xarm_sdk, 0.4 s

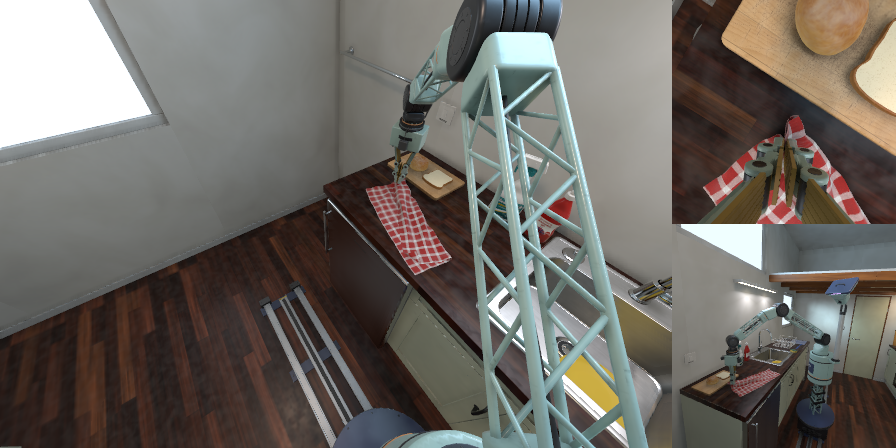R 978 255 226, 1 0 -100, -23 -97 0, 2. Base. Head 19 48. Camera 54 235 907, 63 21 -75, 32 -95 0
arm.set_servo_cartesian([978.3, 255.4, 226.4, 180.0, -0.6, -13.3])
arm.set_gripper_position(11)
base.move(0.0, 0.0, 0.0)
head.move(18.9, 48.4)

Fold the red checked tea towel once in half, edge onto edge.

arm.set_servo_cartesian([959.7, 257.3, 287.4, 179.9, 0.0, -12.9])
arm.set_gripper_position(5)
base.move(-0.1, -0.1, 0.0)
